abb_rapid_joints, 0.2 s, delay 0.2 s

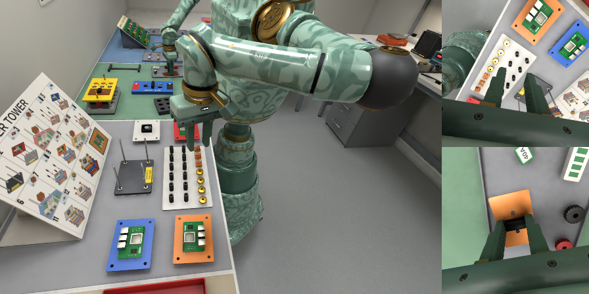R joints 65 96 -112 106 -118 48 -5, 214 -529 882, 0 0 -100, 16 -99 0, 29. L joints 40 95 -36 133 127 -106 -6, 292 391 1125, 0 -1 -100, 98 19 0, 28. Torso joints 440. Base. Camera 407 806 1488, -29 -70 -65, -95 31 9
T_ROB_R: MoveAbsJ [64.7,95.6,-112.4,106.2,-117.7,47.8,-4.9], vmax, fine, tool0;
T_ROB_R: g_MoveTo 29.1;
T_ROB_L: MoveAbsJ [40.1,95.1,-36.5,132.8,127.2,-106.0,-5.6], vmax, fine, tool0;
T_ROB_L: g_MoveTo 27.7;
Set_torso [439.9];
Set_base [0.0,0.0,0.0];

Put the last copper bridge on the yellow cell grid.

T_ROB_R: MoveAbsJ [72.3,98.0,-111.4,111.0,-120.4,58.7,-6.2], vmax, fine, tool0;
T_ROB_R: g_MoveTo 19.1;
T_ROB_L: MoveAbsJ [39.7,95.0,-36.2,132.7,127.2,-105.9,-5.7], vmax, fine, tool0;
Set_base [0.1,-0.1,0.0];
